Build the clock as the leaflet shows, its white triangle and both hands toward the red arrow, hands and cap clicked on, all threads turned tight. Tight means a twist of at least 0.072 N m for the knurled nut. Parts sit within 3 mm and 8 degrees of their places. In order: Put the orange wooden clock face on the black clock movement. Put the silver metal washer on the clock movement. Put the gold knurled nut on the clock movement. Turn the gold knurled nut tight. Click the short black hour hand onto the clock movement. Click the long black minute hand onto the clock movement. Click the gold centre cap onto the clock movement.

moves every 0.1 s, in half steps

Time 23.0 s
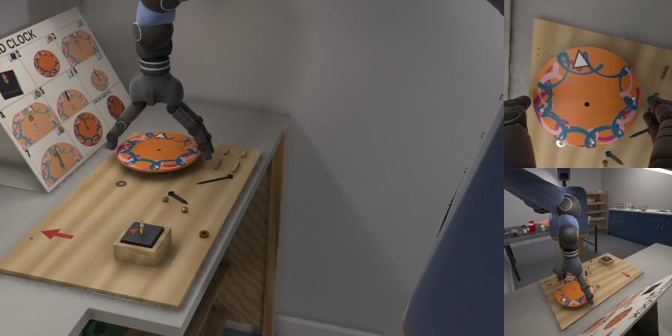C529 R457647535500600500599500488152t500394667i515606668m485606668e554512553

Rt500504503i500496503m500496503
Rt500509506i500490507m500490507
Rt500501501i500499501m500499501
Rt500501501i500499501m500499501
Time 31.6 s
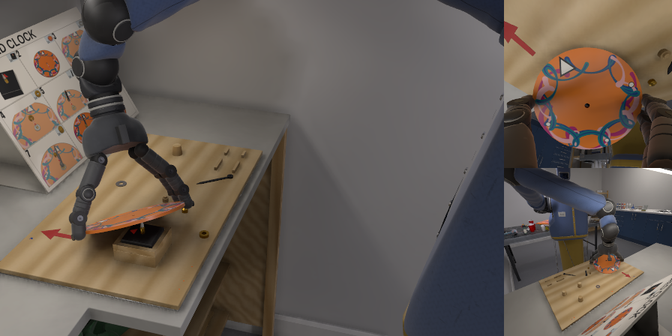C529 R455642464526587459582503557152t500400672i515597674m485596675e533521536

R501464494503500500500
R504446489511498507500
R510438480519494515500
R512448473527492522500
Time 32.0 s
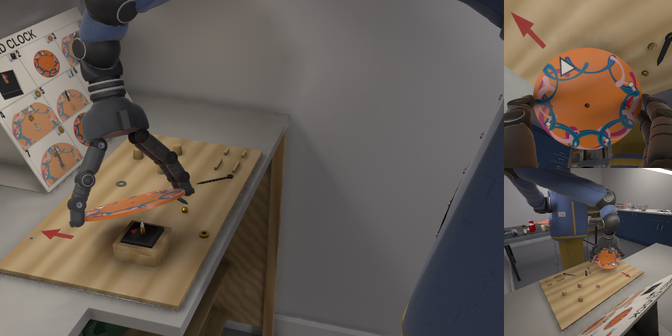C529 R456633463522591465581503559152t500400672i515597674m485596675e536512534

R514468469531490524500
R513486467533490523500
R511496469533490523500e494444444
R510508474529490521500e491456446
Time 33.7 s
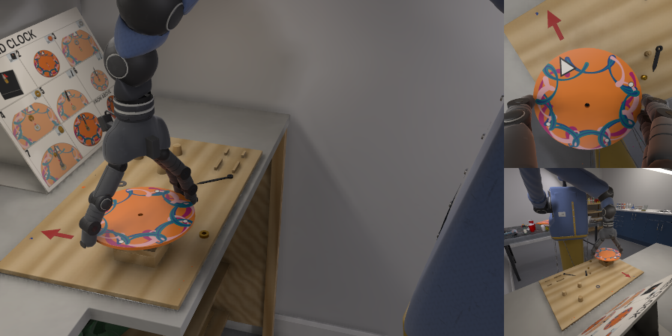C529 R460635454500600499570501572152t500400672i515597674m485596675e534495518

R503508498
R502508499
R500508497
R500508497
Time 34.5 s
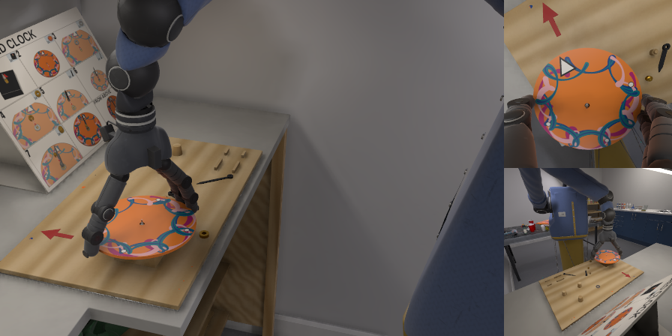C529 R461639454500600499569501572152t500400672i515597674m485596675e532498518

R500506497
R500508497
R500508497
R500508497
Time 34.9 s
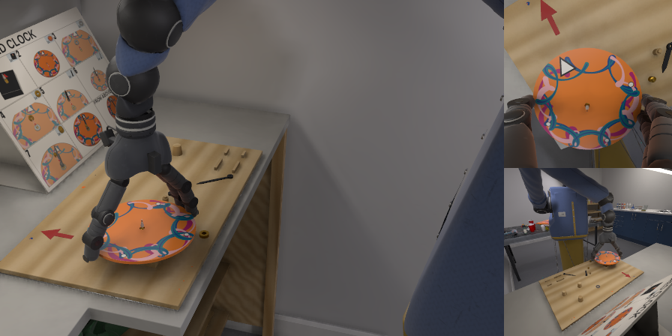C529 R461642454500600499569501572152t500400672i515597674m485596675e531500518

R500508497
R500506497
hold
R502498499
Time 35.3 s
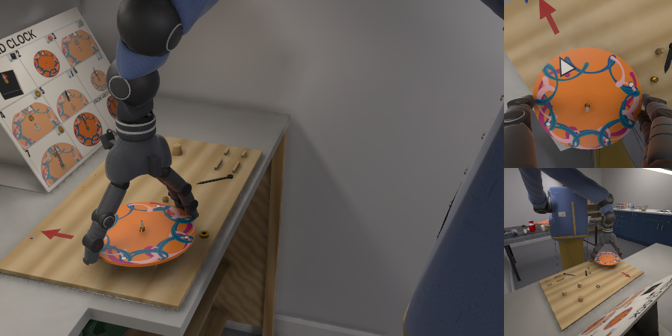C529 R461643454500600499569501572152t500400672i515597674m485596675e531501518

hold
hold
R500498497
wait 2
Rt500505503i500496502m500495503
R500498497503498500500t500502501i500499501m500498501
Rt500499499i500501499m500501499
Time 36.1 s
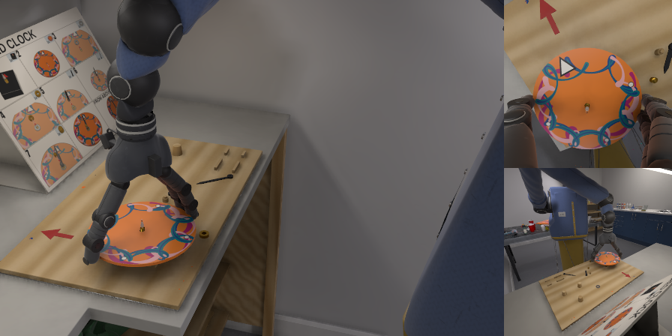C529 R461642454499600500569500573152t500400672i515598674m485597675e531500518

R500498497500498500500t500498498i500502498m500502498
R500486500t500497497i500503497m500504497
R500470500500502500500t500496497i500505497m500505497
R502456499t500492495i500509494m500509494
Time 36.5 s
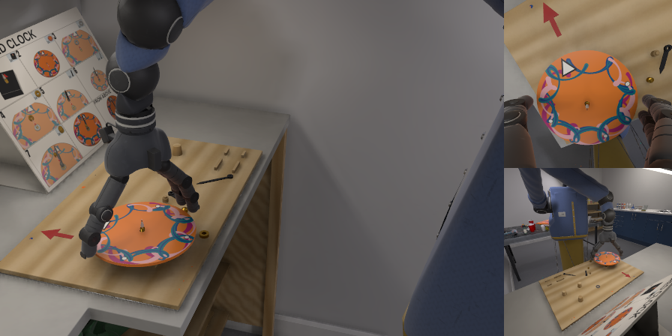C529 R461639454499600500569501572152t500396668i515602671m485601672e532499518

R502450496m500508495
R500458497m500506496
R500472497
hold
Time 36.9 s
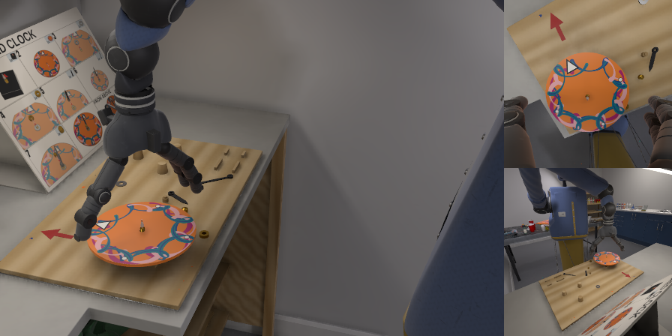C529 R461632454499600500569501572152t500390665i515608667m485608667e535494518

Rm500501499
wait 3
Rt500501500m500499500
Rt500505504i500495504m500495504
Rt500511508i500489508m500489508
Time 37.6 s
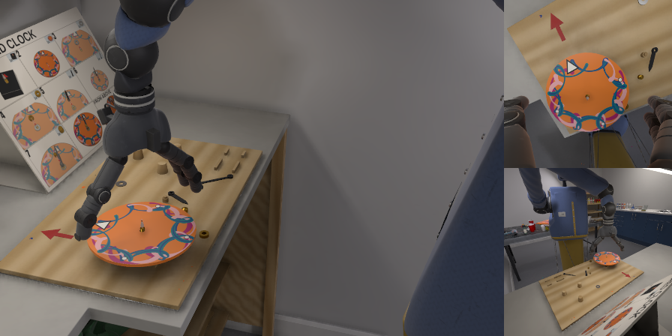C529 R461632454500600500569500572152t500393667i515606668m485606668e535494518

Rt500515510i500484510m500485510
Rt500513508i500486509m500486509
Ri500491505m500491505
Rt500504502
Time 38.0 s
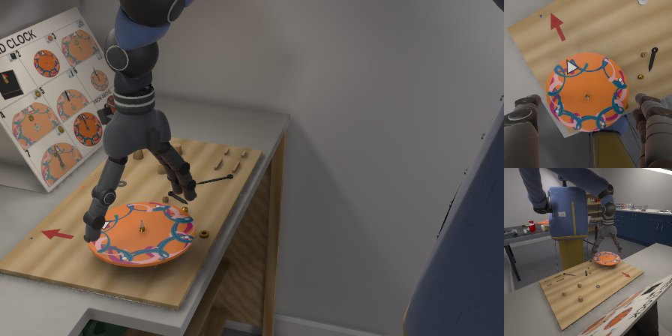C529 R461632454500600500569500572152t500407676i515591678m485592678e535494518

hold
hold
R499484506500500503500t500508500i500491500m500491500
R495472514501500507500t500512500i500488500m500487500
R494472525501500517500i500489500m500488500
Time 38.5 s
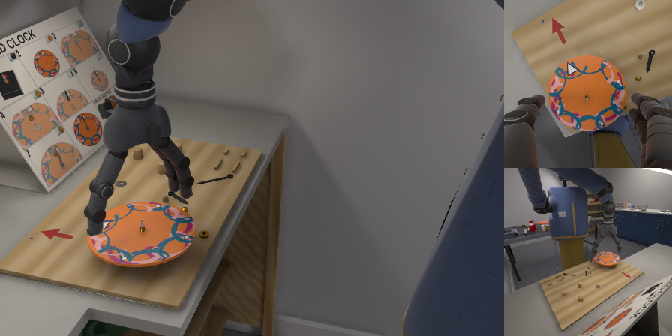C529 R460629456497600500569502572144t500415677i515582679m485582678e537492520

R495484532502498529500t500508500i500489500m500489500
R492494539503500536500t500507500i500489500m500488500
R489498541503500536500t500507500i500489500m500488500e541496549
R486502547504500535500t500506500i500489500m500489500e537502547
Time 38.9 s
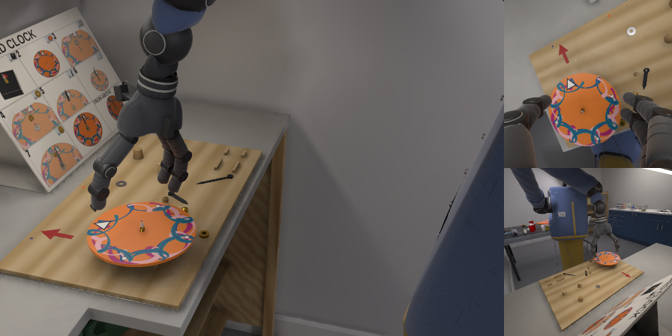C529 R458627464475597501567516573120t500426677i515569678m485568678e546490529

R484506551506500531500t500507499i500489500m500488500
R482512555506500521500t500507499i500489500m500488500
R479514557506500511500t500508500i500489500m500488500
R477514558t500509500i500489500m500488499
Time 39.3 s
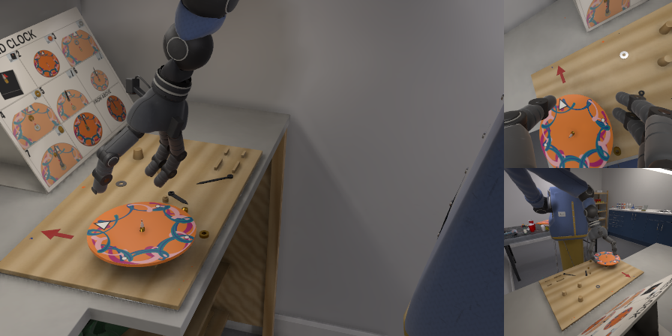C529 R453629476460592505563523574098t500434677i515556678m485554678e551492537

R477516558504500502500t500510500i500488496m500488493
R479516557506498501500t500510500i500488492m500488488e506516518
R479518557505500496500t500509500i500488486m500487484e501516512
R477518556501500489500t500509499i500488485m500489488e493520508
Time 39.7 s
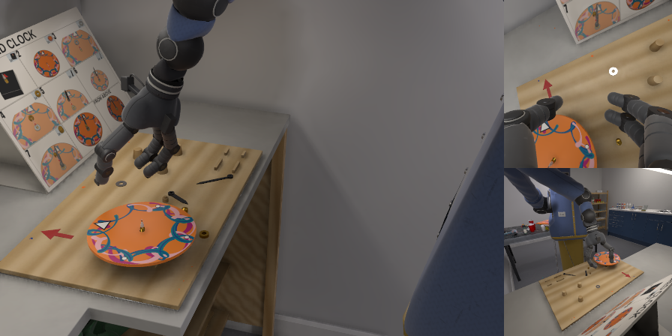C529 R449633489461592507563521575070t500446677i515540670m485537667e552496541

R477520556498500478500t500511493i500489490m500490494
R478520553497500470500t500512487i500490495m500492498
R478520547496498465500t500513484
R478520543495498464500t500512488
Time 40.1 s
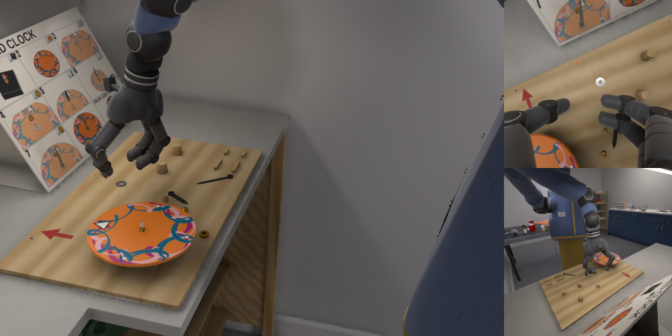C529 R445638500480598504566510575043t500461665i515528660m485527660e547500539

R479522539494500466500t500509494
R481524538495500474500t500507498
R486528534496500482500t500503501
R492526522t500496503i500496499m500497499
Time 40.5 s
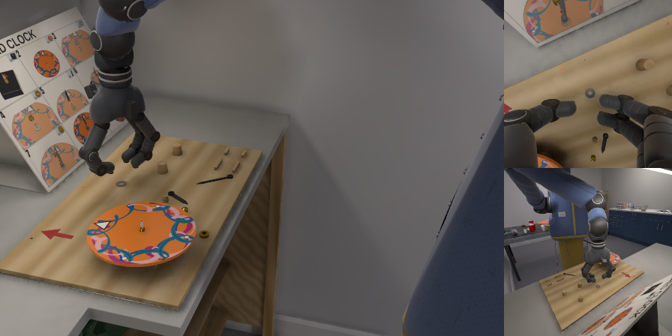C529 R441644509499600500566501575033t500471659i515526660m485526660e538507534

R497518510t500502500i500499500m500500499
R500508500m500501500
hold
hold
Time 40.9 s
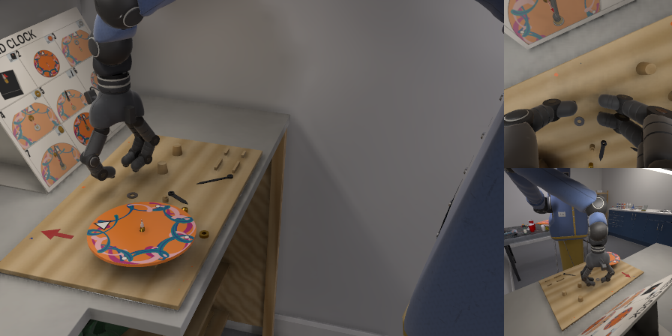C529 R441647510500600500566500575030t500472659i515525660m485526660e537509534

hold
hold
R502490493501498502500
R507482489503496508500
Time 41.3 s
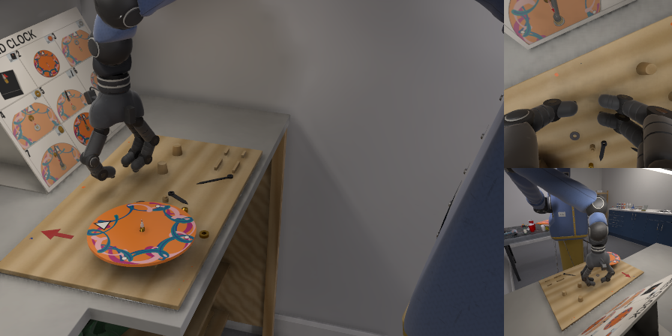C529 R441646510499600500566500575030t500473659i515525660m485526660e537508534

R514480482508492519500
R523484472511488530500
R537488451507480525500e537470522
R546494436506474511500
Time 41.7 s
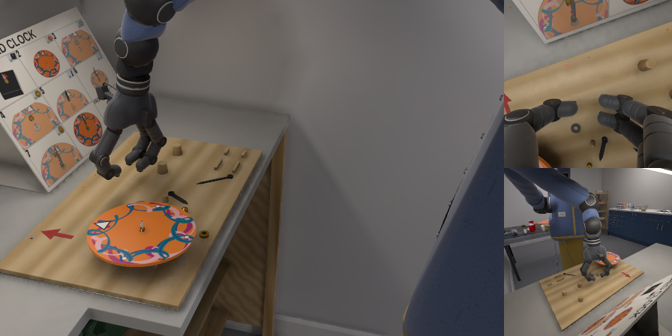C529 R445643504483598505558506581030t500473659i515525660m485526660e545502538

R536500442500476490500
R521506458495482474500
R512508473494488472500
R510510480496492478500
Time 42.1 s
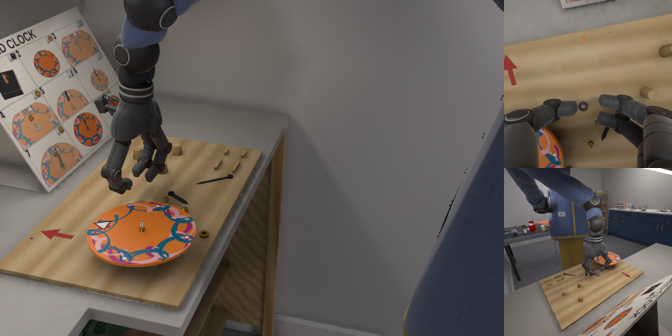C529 R451644495494600502547501588030t500473659i515525660m485526660e541500533

R510510487497494487500
R505510494
hold
R500502497
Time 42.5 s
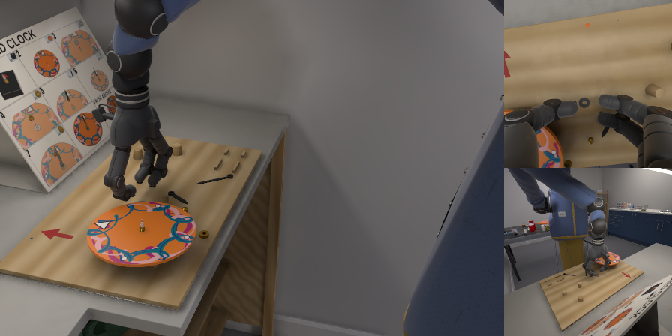C529 R452647494500600500545500590030t500473659i515525660m485526660e539502531

hold
hold
hold
R500486497
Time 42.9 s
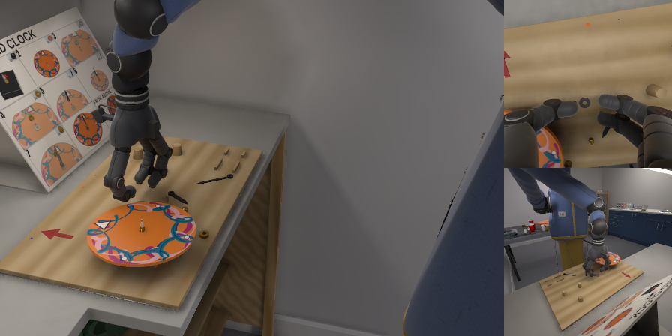C529 R452647493500600500545500590030t500473659i515525660m485526660e539502531

R501478494
R503486488
R508502484
R505510486
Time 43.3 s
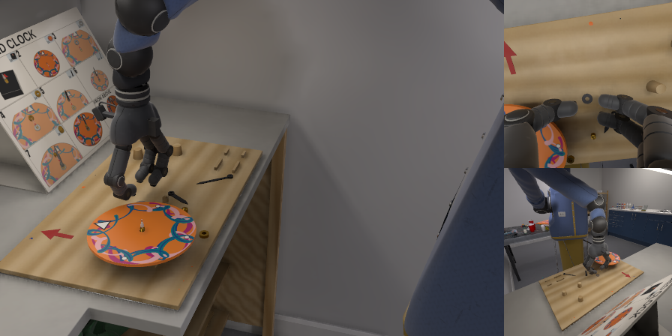C529 R453645491500600500545500590030t500473659i515525660m485526660e539500530

R501510494
R500506497
hold
R500498497
hold
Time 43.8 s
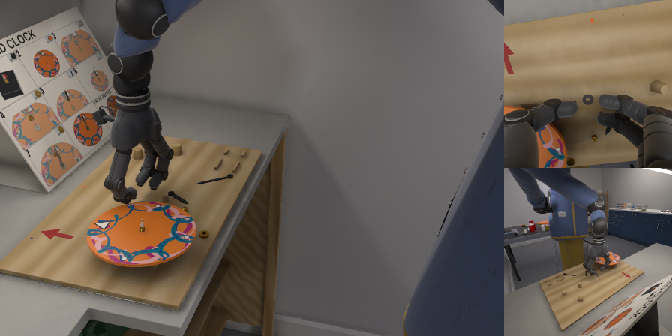C529 R453647491500600500545500590030t500473659i515525660m485526660e539502530

hold
R500510500
R502520499500502500500t500502499i500498500m500498500
R502526499t500501500i500499500m500499500
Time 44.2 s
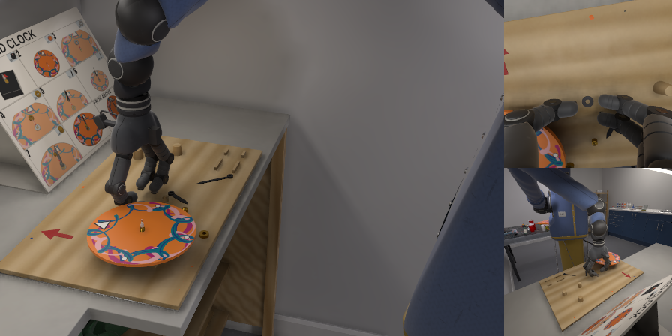C529 R453650491500600500545500589029t500474658i515524660m485525660e538503531

R500524497t500502499i500498499m500498499
R500518497t500502500i500499500m500498500
R500510497t500501500m500499500
Rt500502501i500498501m500498501
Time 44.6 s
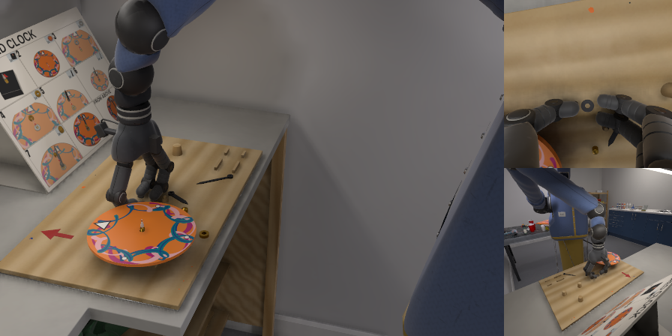C529 R453653491500600500545500589026t500475658i515523660m485524660e537506531

R500500497500498500500t500504501i500496501m500496501
Rt500504500i500495500m500495500
Rt500504500i500495500m500495500
Rt500503500i500495500m500495500
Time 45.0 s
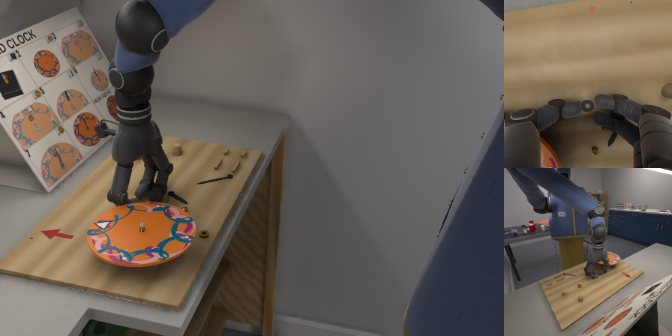C529 R453653491500600500545500590016t500480659i515518660m485519660e536506531

R500498497500498500500t500503500i500495500m500495500
Rt500503500i500495500m500495500
Rt500504500i500495500m500495500
Rt500504500i500495500m500495500
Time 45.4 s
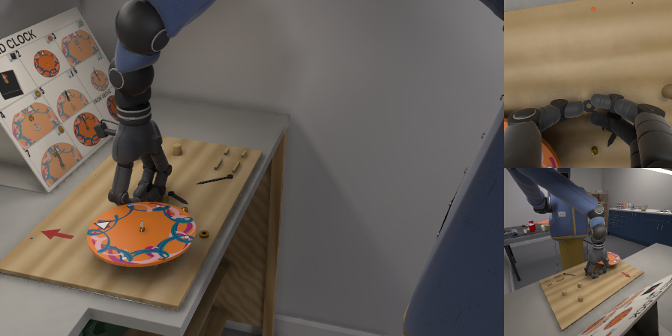C529 R453653491500600500544500590009t500482659i515513660m485514661e537506531

Rt500499500i500495500m500495500
Ri500494499m500494499
Rt500501499i500497499m500497499
Rt500505498i500499498m500498498
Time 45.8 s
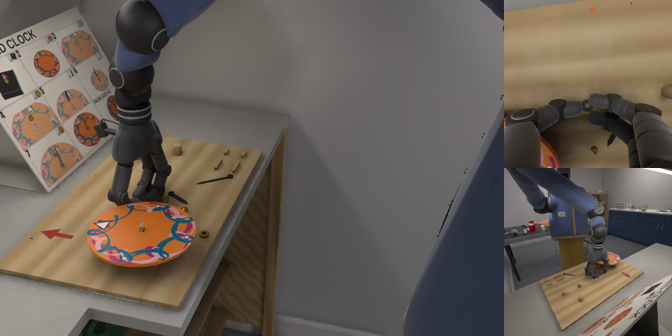C529 R453653491500600500544500590008t500480660i515511661m485511661e537506531

Rt500506498i500498498m500498498
hold
hold
R502486499
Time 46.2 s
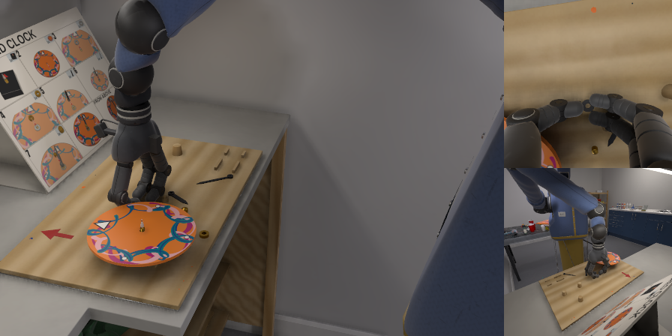C529 R453653491500600500544500590008t500481660i515512661m485512661e537506531

R500466497501500502500
R503438488503500510500
R509422475504500522500e544446511
R513424462506500541500e562442525
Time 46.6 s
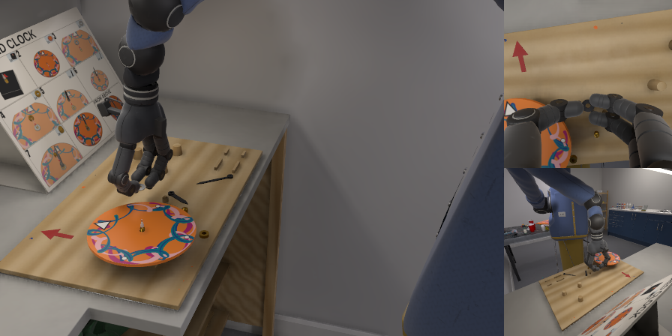C529 R454641488489599502544503590008t500482660i515512661m485512661e543498532

R518438448508502552500
R523452422503502546500
R524466400499500528500
R519484394494500499500
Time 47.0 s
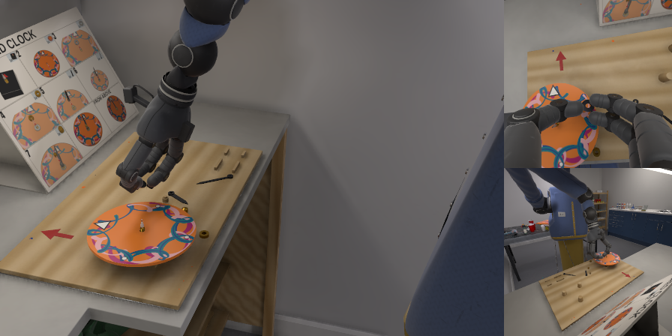C529 R458632472463593504542513590008t500482660i515512661m485512661e550490534

R514498403494500472500e453498443
R506506429494500456500e444506437
R505508451494500454500e443514440
R505510464496500462500e451520450
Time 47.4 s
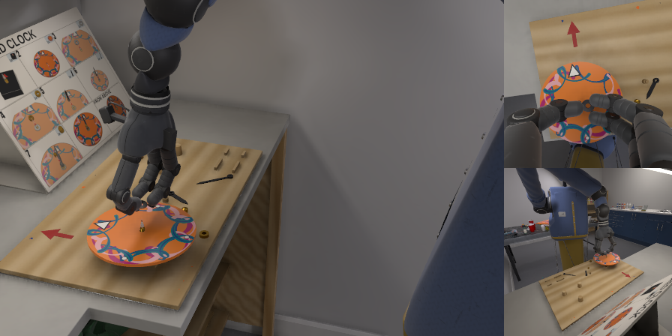C529 R460633458490599500545504589008t500482660i515512661m485512661e540490521

R504512469498500471500e457522458
R503512478499500483500
R503512488
hold
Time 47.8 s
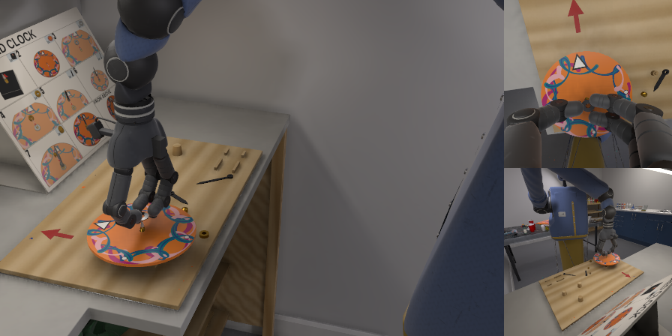C529 R461636454500600500545500589008t500482660i515512661m485512661e534493515

R502502499
hold
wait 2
R499500496
R499504496
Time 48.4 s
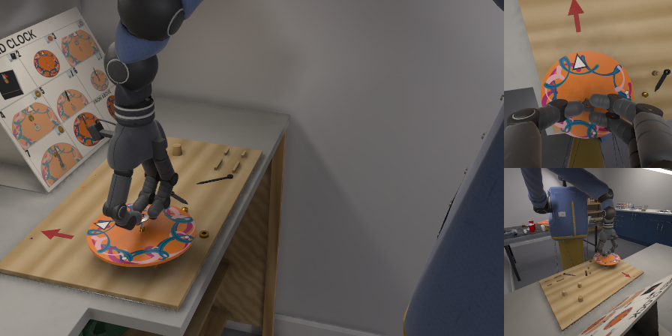C529 R461637454500600500545500589008t500482660i515512661m485512661e533493515

R499508496
R499510496
R500510497
R500508497
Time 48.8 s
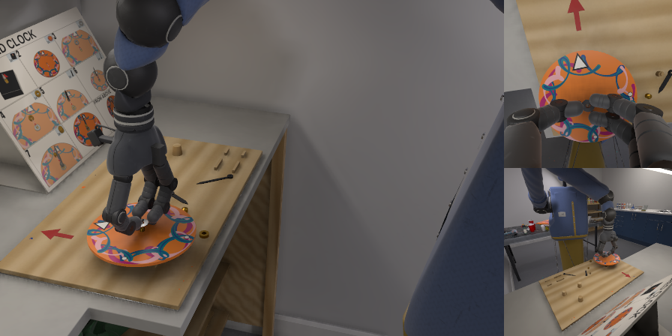C529 R460639454500600500545500589008t500482660i515512661m485512661e532495515

R502508499
R500510497
R500510497
R500510497
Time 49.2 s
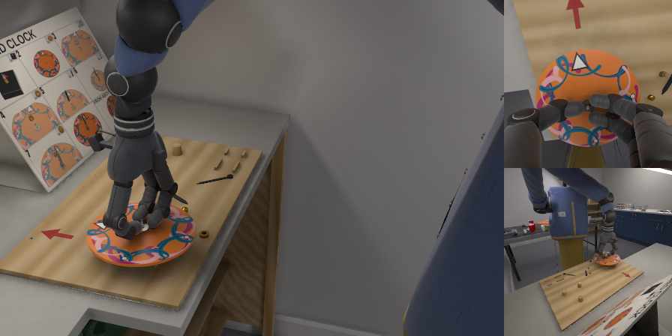C529 R460641454500600500545500589008t500482660i515512661m485512661e531497515

R502510499
R500510497
R502498499
hold
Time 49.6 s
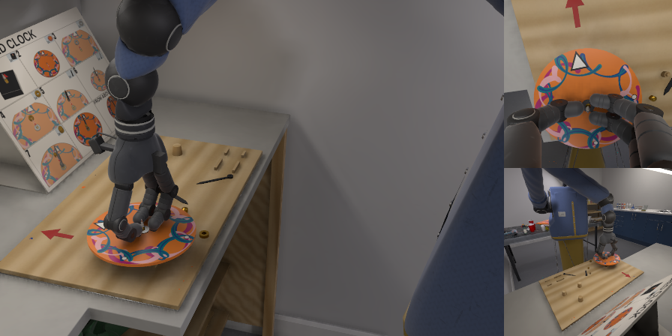C529 R460642454500600500545500589008t500482660i515512661m485512661e531497515

hold
R500498497
hold
hold
R500496497
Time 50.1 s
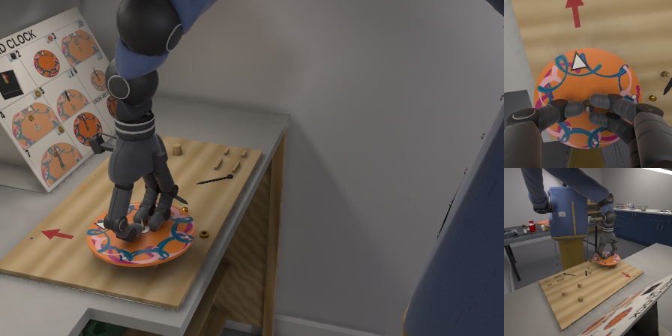C529 R460642454500600500545500589008t500482660i515512661m485512661e531497515

Rt500503498i500499499m500499499
Rt500498499i500505499m500505499
Rt500495499i500510500m500509500
Rt500494500i500510500m500510500
